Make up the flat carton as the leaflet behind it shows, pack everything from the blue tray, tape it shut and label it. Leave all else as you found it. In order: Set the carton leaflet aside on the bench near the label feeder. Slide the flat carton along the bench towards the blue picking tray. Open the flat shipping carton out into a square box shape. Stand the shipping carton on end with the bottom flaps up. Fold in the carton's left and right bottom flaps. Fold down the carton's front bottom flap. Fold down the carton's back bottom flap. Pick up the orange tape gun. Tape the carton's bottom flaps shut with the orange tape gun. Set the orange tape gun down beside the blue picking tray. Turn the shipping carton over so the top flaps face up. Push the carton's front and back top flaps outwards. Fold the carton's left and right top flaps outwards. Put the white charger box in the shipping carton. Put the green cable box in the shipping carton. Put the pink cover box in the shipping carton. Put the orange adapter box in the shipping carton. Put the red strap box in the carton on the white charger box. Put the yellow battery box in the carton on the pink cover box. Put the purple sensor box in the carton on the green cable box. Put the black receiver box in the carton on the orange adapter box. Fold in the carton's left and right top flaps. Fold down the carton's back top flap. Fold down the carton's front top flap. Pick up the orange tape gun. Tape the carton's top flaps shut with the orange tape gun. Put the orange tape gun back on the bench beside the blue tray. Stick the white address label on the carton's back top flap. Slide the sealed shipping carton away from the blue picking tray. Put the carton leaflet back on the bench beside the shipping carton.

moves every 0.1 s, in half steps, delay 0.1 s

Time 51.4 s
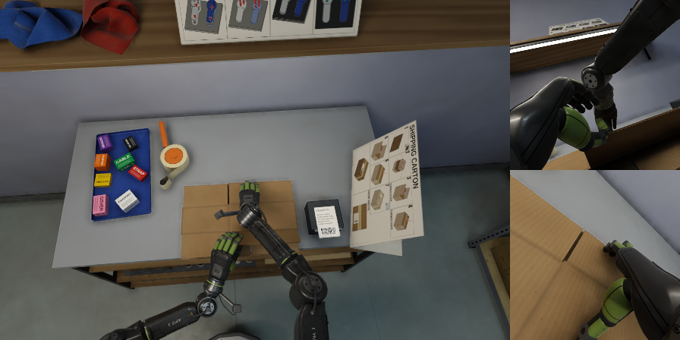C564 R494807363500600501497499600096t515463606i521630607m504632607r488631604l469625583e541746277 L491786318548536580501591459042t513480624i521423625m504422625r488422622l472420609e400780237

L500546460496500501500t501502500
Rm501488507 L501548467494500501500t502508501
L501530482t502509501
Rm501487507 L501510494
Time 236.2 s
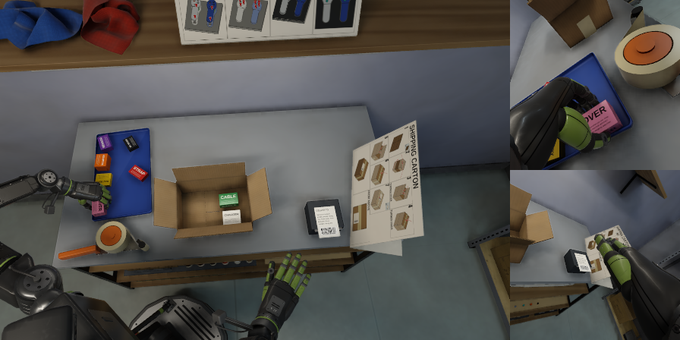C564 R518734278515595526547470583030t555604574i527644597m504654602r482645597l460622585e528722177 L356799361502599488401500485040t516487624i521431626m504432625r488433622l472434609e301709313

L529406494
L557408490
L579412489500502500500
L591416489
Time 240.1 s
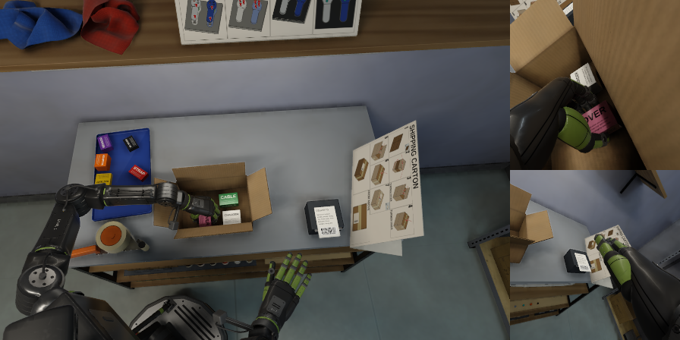C564 R519734278515595527547470583030t555604574i527644597m504654602r482645597l460622585e528722177 L459802346501599488400500491040t515487625i521431625m504432625r487433622l472434609e359751347

Lt500501500i500500499m500501500r500501500l500500501
Lt500502500i500498500m500498500r500498500l500498500
Lt500504500i500496500m500495500r500495500l500496500
Lt500508500i500486501m500489500r500487500l500485500
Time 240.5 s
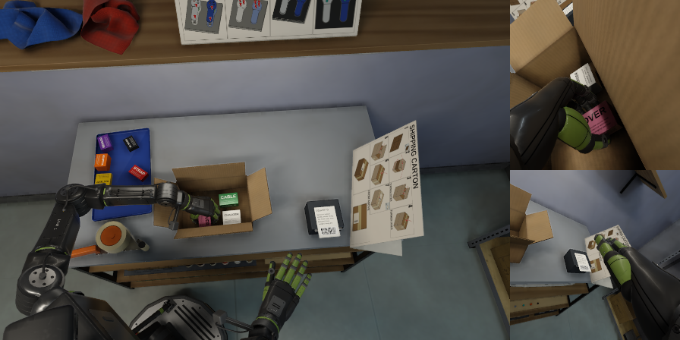C564 R519734278515595527547470583030t555604574i527644597m504654602r482645597l460622585e528722177 L459802346501599488400500491047t515490625i521428625m504429625r487430622l472431609e359751347

Lt500509499i500485500m500483499r500482500l500483501
Lt500502500m500487500r501487500l501487500
Lt500497500m500493500
Li500499500l500496499
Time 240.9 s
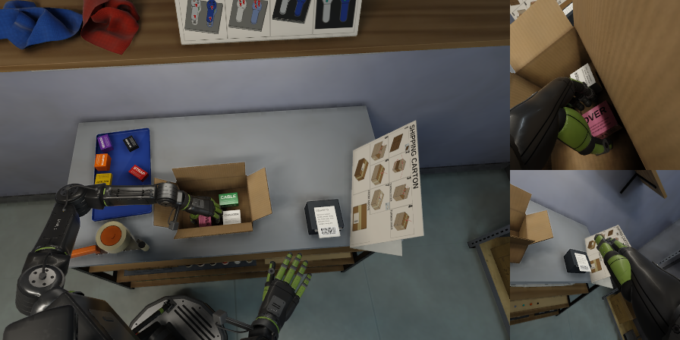C564 R519734278515595527547470583030t555604574i527644597m504654602r482645597l460622585e528722177 L459802346501599488400500491065t515495624i521415625m504414625r488415622l473416610e359751347

Lt500497500
L498478498
L498442498
L499408504
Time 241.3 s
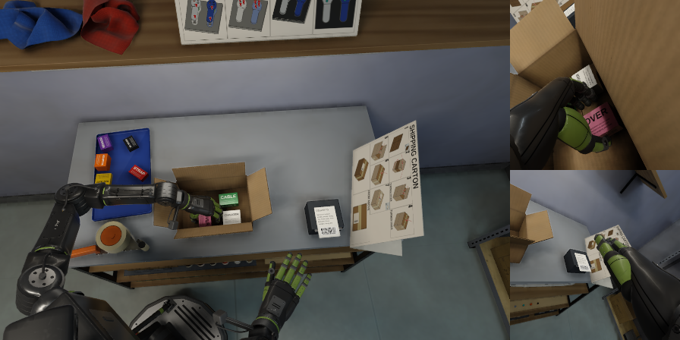C564 R519734278515595527547470583030t555604574i527644597m504654602r482645597l460622585e528722177 L459796346501599488400500491063t515492624i521415625m504414625r488414622l472412609e359749348

L501390510
L502382514e513448520
L500380516
L481392523
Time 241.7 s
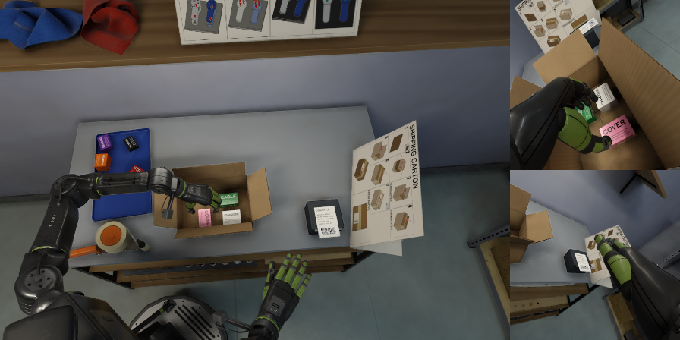C564 R519734278515595527547470583030t555604574i527644597m504654602r482645597l460622585e528722177 L460768350501599488400500491063t515492624i521415625m504414625r488414622l472412609e361738352

L456410531
L427432541502500500500
L404450548504502499500
L392462552
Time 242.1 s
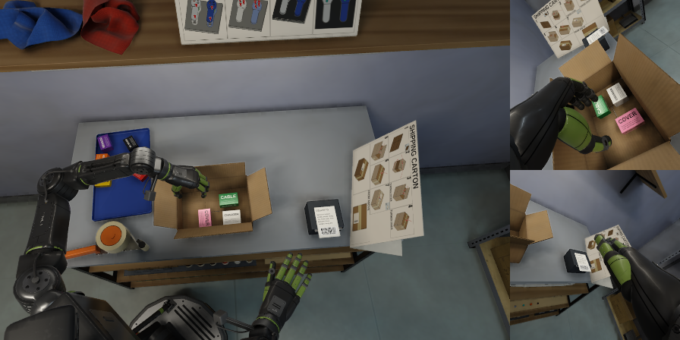C564 R519734278515595527547470583030t555604574i527644597m504654602r482645597l460622585e528722177 L446756358501600490400500491063t515492624i521415625m504414625r488414622l472412609e350731351

L390470552502502502500
L392478554502502502500
L392486554504502501500
L391496554
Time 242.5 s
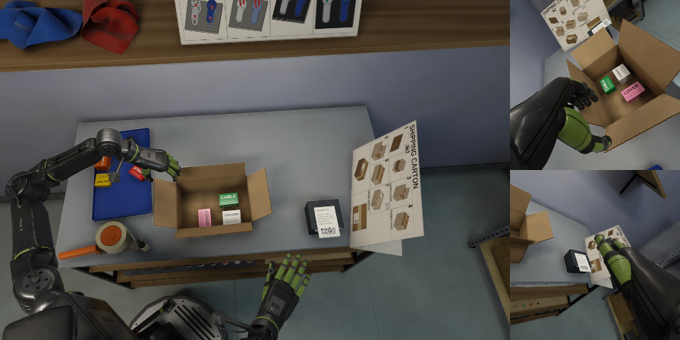C564 R518734278515595527547470583030t555604574i527644597m504654602r482645597l460622585e528722177 L422751370501600492400500492063t515492624i521415625m504414625r488414622l472412609e333726345

L388504552502500502500
L388510552504502501500
L390518552
L394524551504502499500
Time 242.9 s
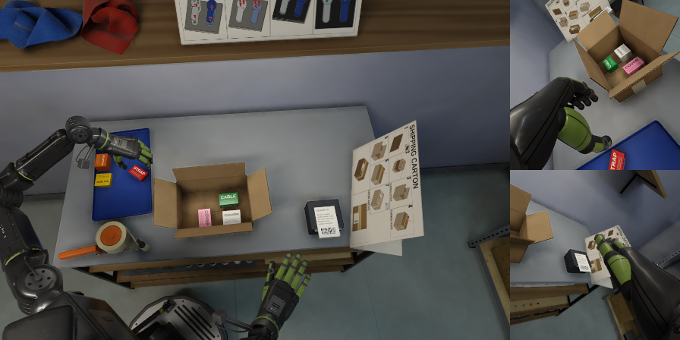C564 R518734278515595527547470583030t555604574i527644597m504654602r482645597l460622585e528722177 L397754382500600494400500493063t515492624i521415625m504414625r488414622l472412609e320721337

L394532551
L396538551504502501500
L400544549
L402552546504502501500
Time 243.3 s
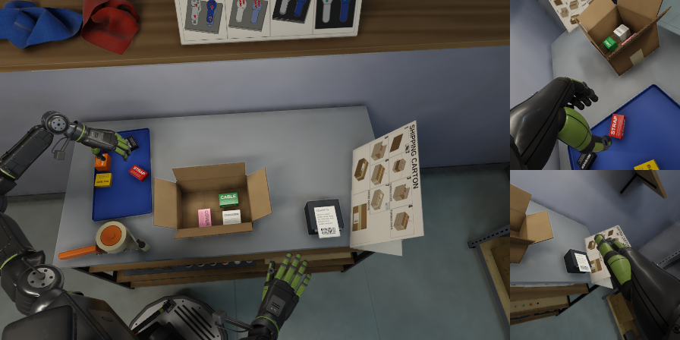C564 R518734278515595526547470583030t555604574i527644597m504654602r482645597l460622585e528722177 L375762394501600497400500494063t515492624i521415625m504414625r488414622l472412609e315718332

L404558546
L405562544504500501500
L405562544504502501500
L426548533504502501500
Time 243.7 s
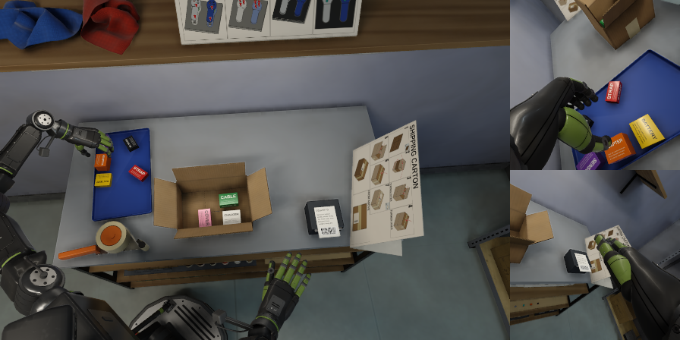C564 R518734278515595526547470583030t555604574i527644597m504654602r482645597l460622585e528722177 L351777405501600499400501495063t515492624i521415625m504414625r488414622l472412609e317721334

L468522515
L494502501
L501494496
hold
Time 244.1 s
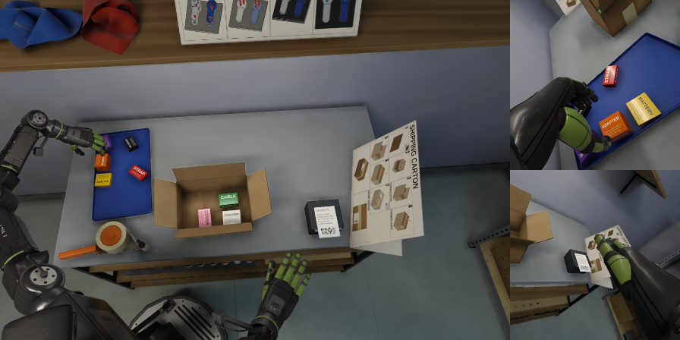C564 R518734278515595526547470583030t555604574i527644597m504654602r482645597l460622585e528722177 L349779406500600500400500496063t515492624i521415625m504414625r488414622l472412609e319723336

hold
hold
L502498498
hold
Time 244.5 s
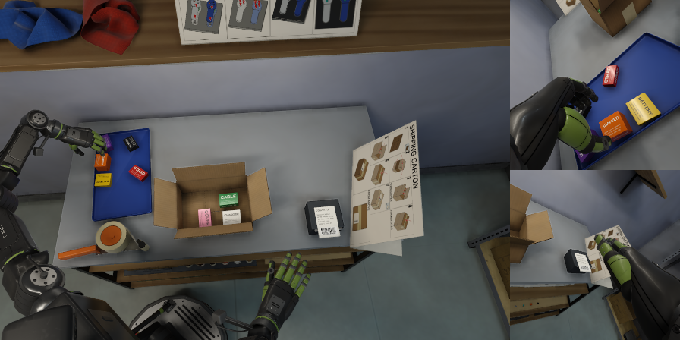C564 R518734278515595526547470583030t555604574i527644597m504654602r482645597l460622585e528722177 L349779407500600500400500496063t515492624i521415625m504414625r488414622l472412609e319723336

hold
L501496496
hold
L500502498t500499500r500501500l500501500
L500528498t500494500i500503500m500502500
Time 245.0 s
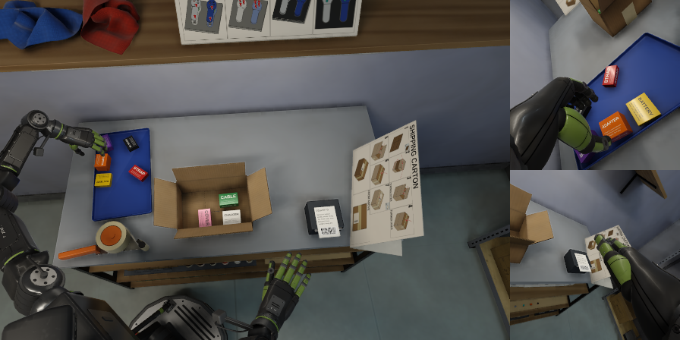C564 R518734278515595526547470583030t555604574i527644597m504654602r482645597l460622585e528722177 L349780407500600500400500495062t515492624i521415625m504414625r488415622l472413609e319723336

L499556496t500499500i499500500m501500500
L499570496t500494500i500503500m500502500e511516508
L500568498t500502500i500499500m500501500
L500558498
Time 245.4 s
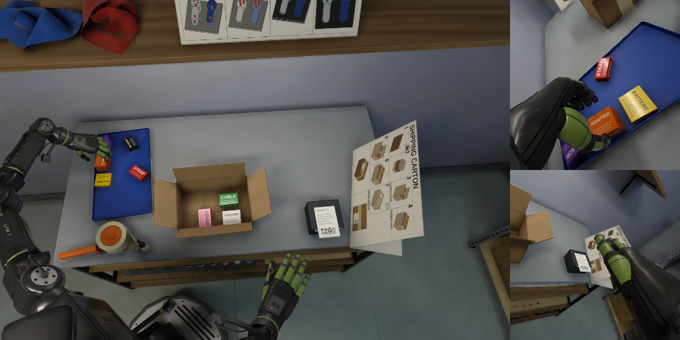C564 R518734278515595526547470583030t555604574i527644597m504654602r482645597l460622585e528722177 L349795406500600500400500496057t515488624i521416625m504416625r488415622l472413609e321727337

L499546496t500503500i500499500
L500522498
hold
hold
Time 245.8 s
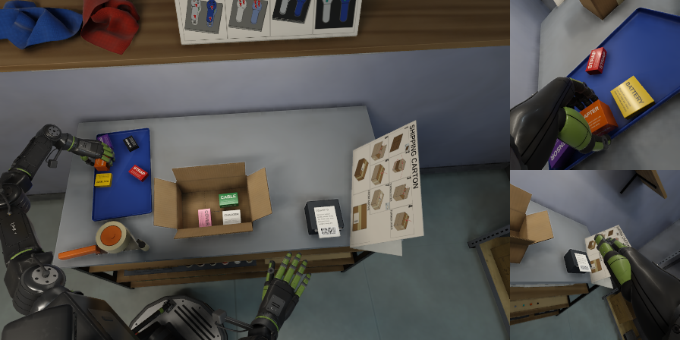C564 R518734278515595526547470583030t555604574i527644597m504654602r482645597l460622585e528722177 L349800406500600500400500496060t515490624i521415625m504416625r488415622l472413609e323730338

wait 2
Lt500495500i500505500m500505500r500505500l500506500
hold
Lt500495500i500505500m500505500r500505500l500505500
Lt500496500i500505500m500505500r500505500l500505500
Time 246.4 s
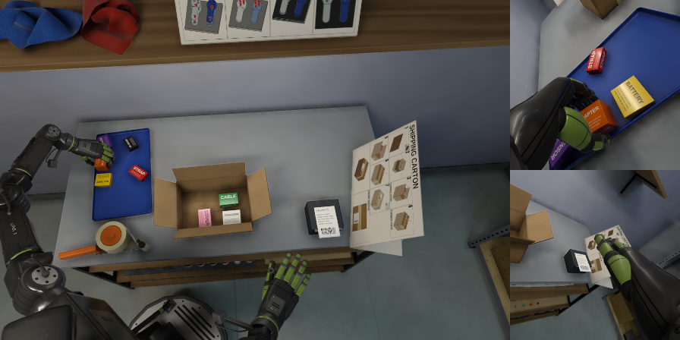C564 R518734278515595526547470583030t555604574i527644597m504654602r482645597l460622585e528722177 L349800406500600500400500496051t515486624i521420625m504421626r488420622l472419609e323730338

Lt500496500i500505500m500505500r500505500l500505500
Lt500496500i500505500m500505500r500505500l500505500
Lt500496500i500505500m500506500r500506500l500505500
Lt500500499i500501500m500501500r500506500l500505500
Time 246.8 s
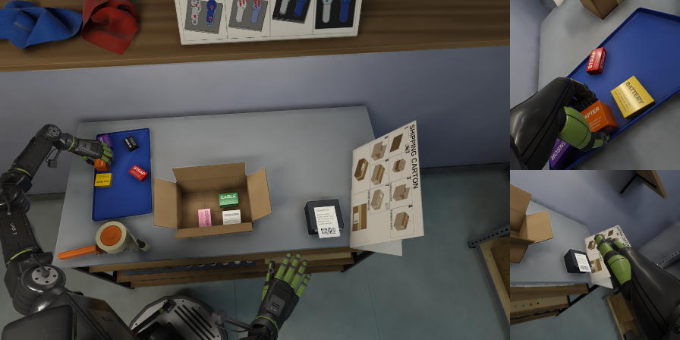C564 R518734278515595526547470583030t555604574i527644597m504654602r482645597l460622585e528722177 L349800406500600500400500496044t515484625i521425626m504425626r488425622l472424609e323730338

Lt500494499i500502499m500501499
Lt500487498i500504499m500501499r500502499
Lt500483498i500507499m500503499r500502499
Lt500485498
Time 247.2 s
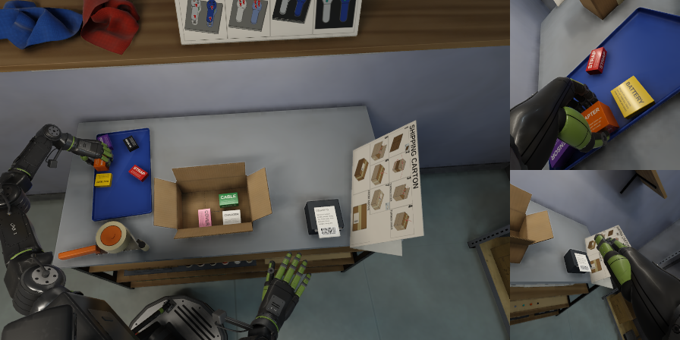C564 R518734278515595526547470583030t555604574i527644597m504654602r482645597l460622585e528722177 L349800406500600500400500496041t516482624i521426625m504426625r488427622l472428609e323730338

Lt500485498i500509499m500505499r500502499l500501500
hold
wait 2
L499454496
L503414493
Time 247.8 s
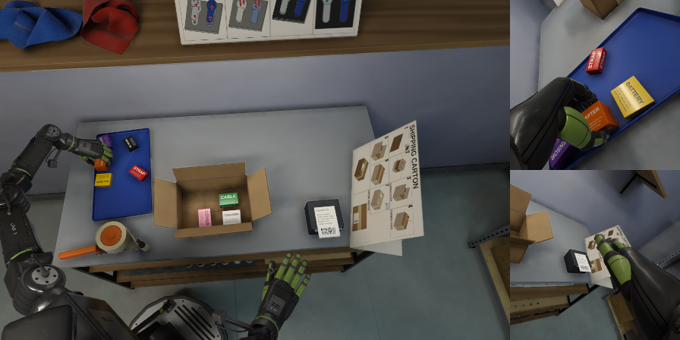C564 R518734278515595526547470583030t555604574i527644597m504654602r482645597l460622585e528722177 L349799406500600500400500496040t516482625i521426625m504427625r488427621l472429609e322729338

L518400473
L539408448
L553414430500498500500
L562420423t499485497r500501500
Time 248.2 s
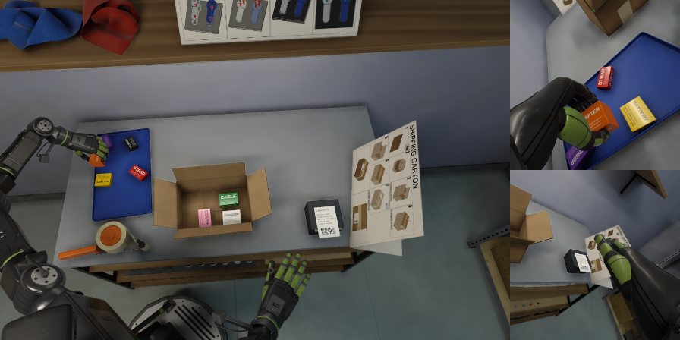C564 R518734278515595526547470583030t555604574i527644597m504654602r482645597l460622585e528722177 L354779399499600500400499495040t516482625i521426625m504427625r488427621l472429609e312715329

L572424421e470456460
L578428424e477472465
L585436429500498498500
L592442434
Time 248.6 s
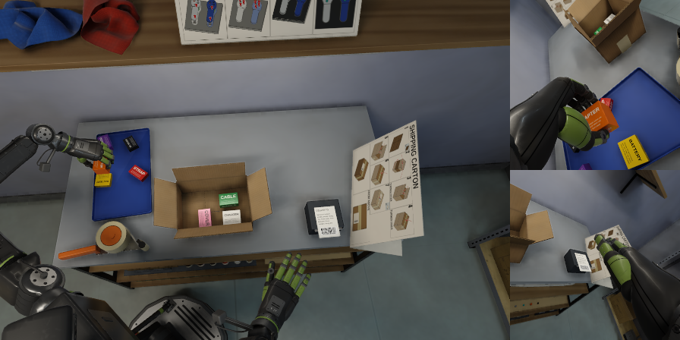C564 R518734278515595526547470583030t555604574i527644597m504654602r482645597l460622585e528722178 L373762381500600501400500494040t515482624i521426625m504427625r488427622l472429609e307707322

L601452441
L608458446498498500500
L610466452
L615474459
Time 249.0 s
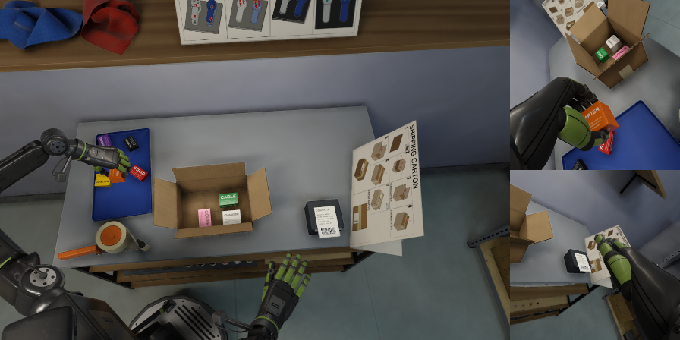C564 R518734278515595526547470583030t555604574i527644597m504654602r482645597l460622585e528722178 L393754371499600500400499493040t515482624i521426625m504427625r488427622l472429609e311713328

L619484467500498498500
L621490473
L622498479e611564567
L625506482
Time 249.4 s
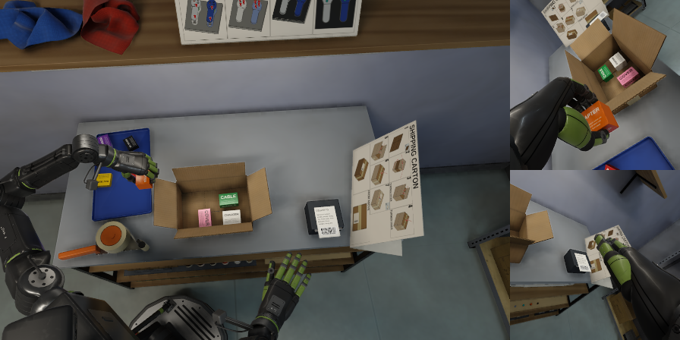C564 R518734278515595526547470583030t555604574i527644597m504654602r482645597l460622585e528722178 L422751364500600500400500492040t515482624i521426625m504427625r488427622l472429609e332730344

L624514488500498500500
L620520493
L613528498
L599542498502498498500
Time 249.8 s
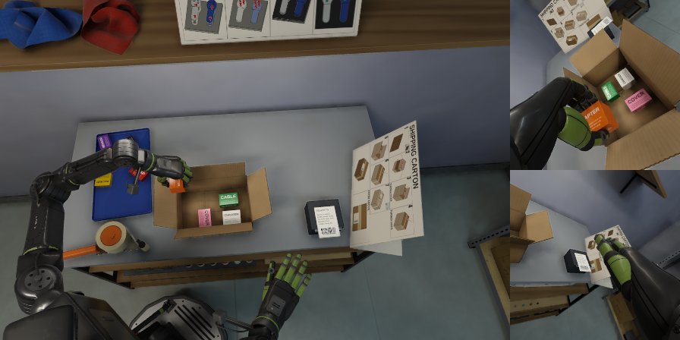C564 R519734278515595526547470583030t555604574i527644597m504654602r482645597l460622585e528722177 L449756363499600499400499491040t515482624i521426625m504427625r488427622l472429609e357737352

L564570497
L528596498
L504610499
L494612499
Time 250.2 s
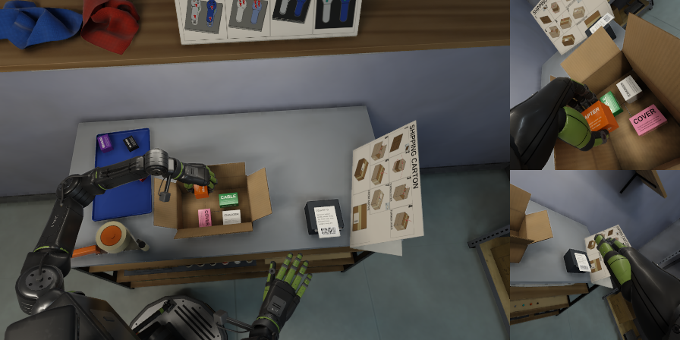C564 R519734278515595527547470583030t555604574i527644597m504654602r482645597l460622585e528722177 L459772363499600500400499490040t515482624i521426625m504427625r488427622l472429609e363746350

L492604501
L496592501e490528485
L498572498t498486497l500501500
L498550498
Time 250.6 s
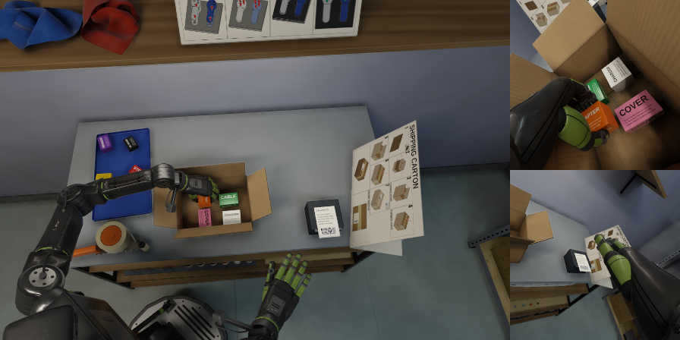C564 R518734278515595527547470583030t555604574i527644597m504654602r482645597l460622585e528722177 L458794363500600500400500490040t515482624i521426625m504427625r488427622l472429609e360753346

L498526498
hold
hold
hold
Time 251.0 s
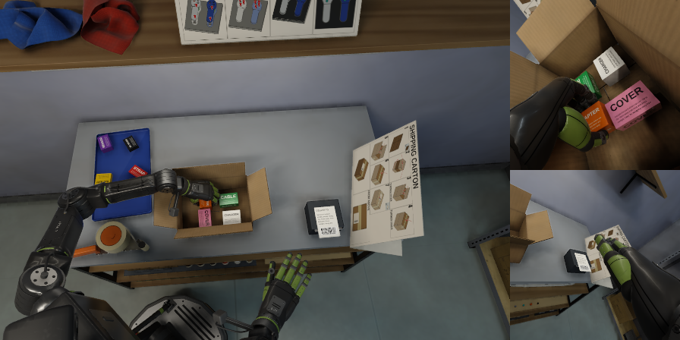C564 R519734278515595527547470583030t555604574i527644597m504654602r482645597l460622585e528722177 L458799363500600500400500490040t514482624i521427626m504427625r488427622l472429609e360754346

hold
Lt500485498i499507499m501504499
hold
L496496501
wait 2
L500498498
Lt500489498i500506499m500503499
Lt500496500i500502500m500501500r500501500
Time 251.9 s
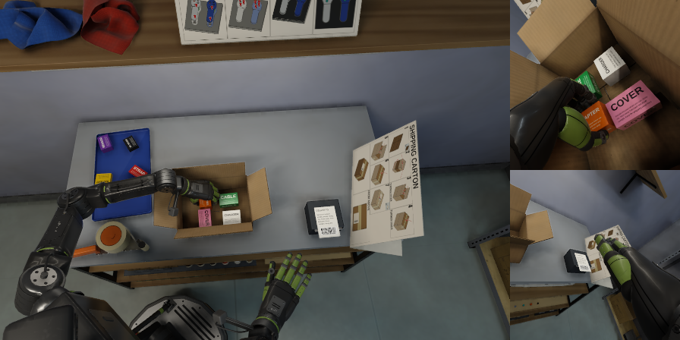C564 R519734278515595527547470583030t555604574i527644597m504654602r482645597l460622585e528722177 L458799363500600500400500490041t514483625i521427626m504426625r488427622l472429609e360754346

Lt500501500i500499500m500499500r500499500l500499500
Lt500503500i500497500m500497500r500496500l500496500
Lt500504500i500495500m500495500r500494500l500494500
Lt500509500i500489500m500490500r500490500l501488500
Lt500506500i500492500m500492500
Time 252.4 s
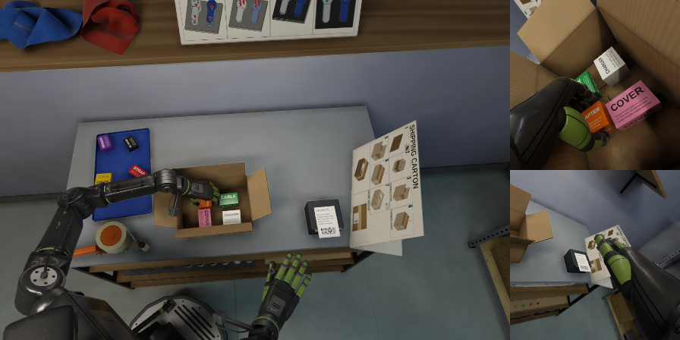C564 R519734278515595527547470583030t555604574i527644597m504654602r482645597l460622585e528722177 L458799363500600500400500490052t514488625i521421626m504421625r487421622l472423609e360754346

hold
Lt501500500l500496500
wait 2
Lt500499500
L498492498
L498460498
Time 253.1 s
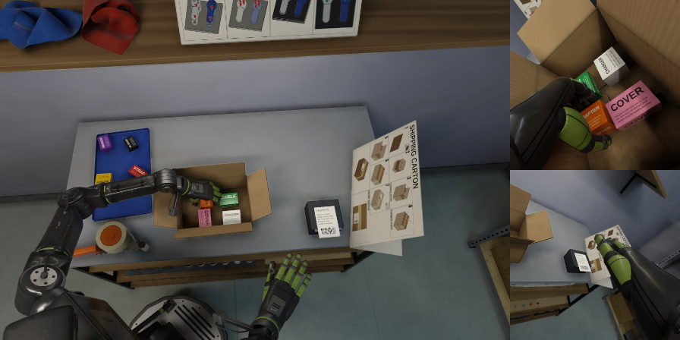C564 R519734278515595527547470583030t555604574i527644597m504654602r482645597l460622585e528722177 L458799363500600500400500490060t515491625i521416626m504416625r487416622l473414609e360754346

L498422500
L500396502
L504384501
L504378501
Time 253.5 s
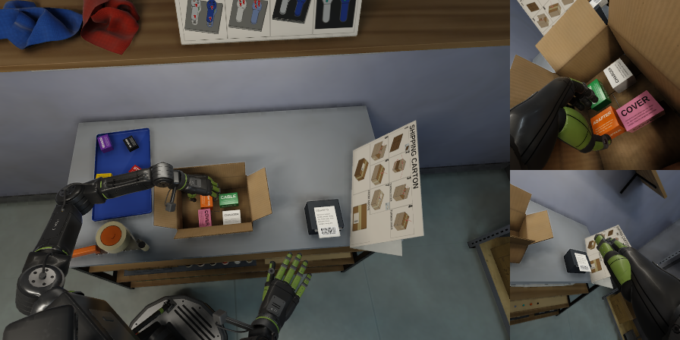C564 R518734278515595527547470583030t555604574i527644597m504654602r482645597l460622585e528722177 L458782363500600500400500490059t515490625i521416626m504416625r487416622l473414609e362747349

L497378505500498500500
L470386516498488500500
L439402527498480498500
L413428539496472499500
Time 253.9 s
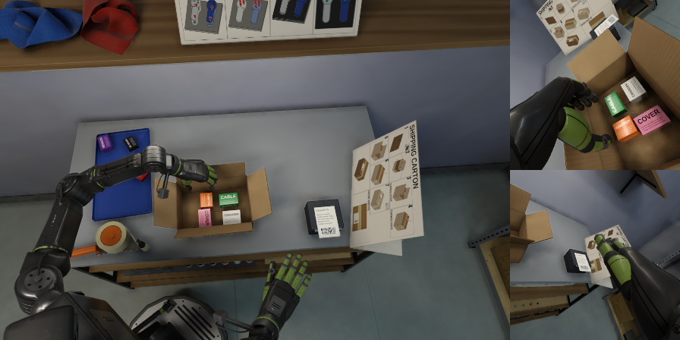C564 R519734278515595527547470583030t555604574i527644597m504654602r482645597l460622585e528722177 L455757366500600500401500484059t515490625i521416626m504416625r487416622l473414609e360737352

L397454545496466499500
L390488548496462499500e404476479
L390516548495462497500e396478468
L396544547495466497500e399480460
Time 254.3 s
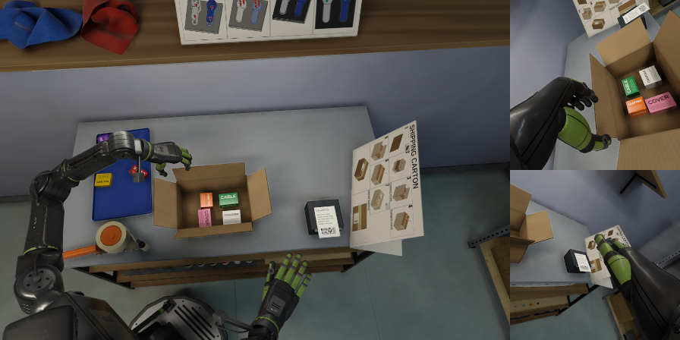C564 R518734278515595527547470583030t555604574i527644597m504654602r482645597l460622585e528722177 L432750376502600497409501459059t515490625i521416626m504416625r487416622l473414609e340732348

L403562544496468499500
L409572541496468499500
L409574539498468498500
L409574539498468498500
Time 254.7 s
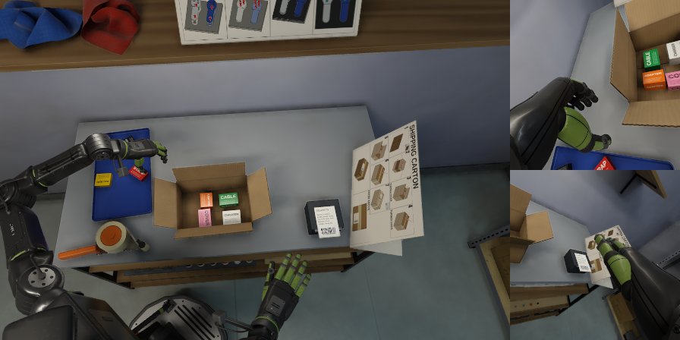C564 R518734278515595527547470583030t555604574i527644597m504654602r482645597l460622585e528722177 L409766387506600495424501436059t515490625i521416626m504416625r487416622l473414609e321725338

L409574539498468498500
L409574539498468498500
L414568536498472498500
L447542522498482500500
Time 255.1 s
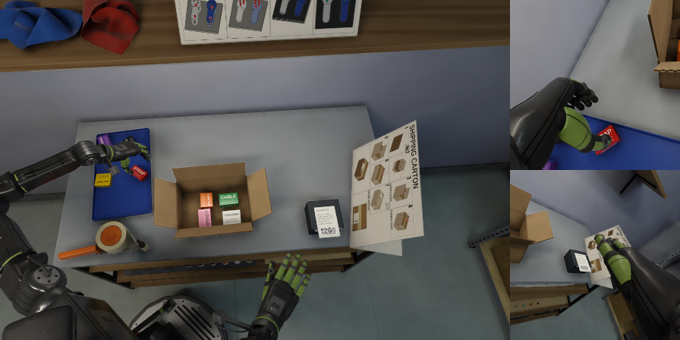C564 R518734278515595527547470583030t555604574i527644597m504654602r482645597l460622585e528722177 L391780395508600494439500421059t515490625i521416626m504416625r487416622l473414609e314718331

L483512506
L500498498
hold
hold
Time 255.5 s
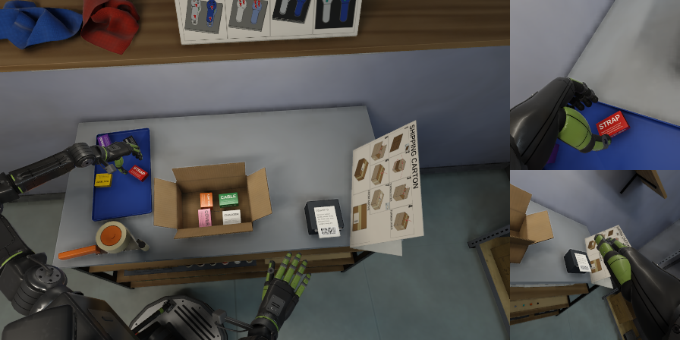C564 R518734278515595526547470583030t555604574i527644597m504654602r482645597l460622585e528722177 L387784397508599494443500418059t515490625i521416626m504416625r487416622l473414609e314717331

hold
hold
L501498496
hold
hold
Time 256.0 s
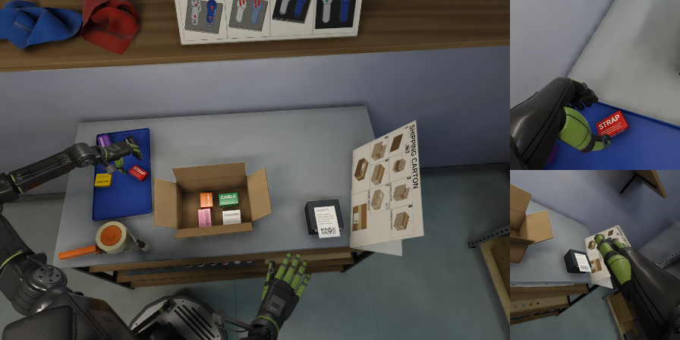C564 R518734278515595526547470583030t555604574i527644597m504654602r482645597l460622585e528722177 L387784397508599494443500418059t515490625i521416626m504416625r487416622l473414609e314717331

hold
L498528498t500499500m500501500r500503500l500502500
L498560500t500494500i500503500m500502500
L498572500500498500500t500499500i501500500m500501500r500502500l500502500
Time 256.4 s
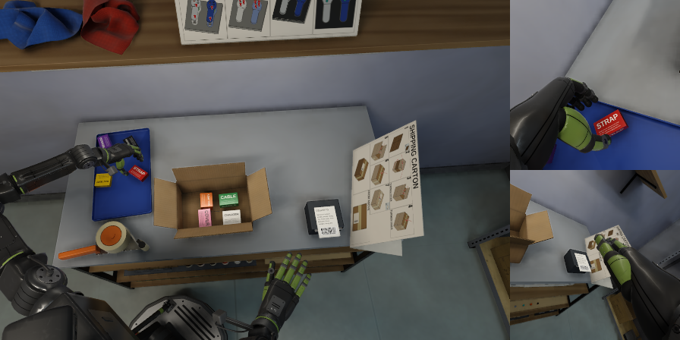C564 R518734278515595527547470583030t555604574i527644597m504654602r482645597l460622585e528722177 L387791397508599494443499418058t515489625i521416626m504416625r487418622l473415609e315720332

L498570502t500493500i500503500m500502500
L500560500t500499500i500501500
L500544498t500493499i500504499m500503499
L498522498t500503500i500501500m500501500
